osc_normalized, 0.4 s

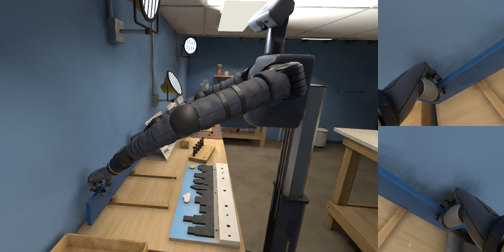R 728 -236 121, 14 0 -99, 99 1 14, 1, tips 15 34 124, 16 57 126, 6 44 64, -10 41 57, -22 41 52. L 720 205 121, 14 0 -99, -99 -1 -14, 1, tips 15 -36 124, 16 -59 125, 7 -44 65, -10 -41 57, -22 -41 52. Base. Camera 310 877 614, 8 -96 -27, -100 -9 4

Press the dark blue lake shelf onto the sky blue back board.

[-0.386, 0.001, 0.153, -0.005, 0.011, -0.018, 1.00, 0.000, 0.000, 0.000, 0.000, 0.000, 0.000, 0.000, 0.004, -0.006, -0.004, 0.013, -0.011, 0.000, 0.000, 0.000, -0.365, -0.003, 0.153, 0.001, 0.006, -0.006, 1.00, 0.000, 0.000, 0.000, 0.000, 0.000, 0.000, 0.001, -0.007, -0.016, 0.000, -0.003, -0.006, -0.002, -0.005, -0.006, 0.000, 0.000, 0.000]
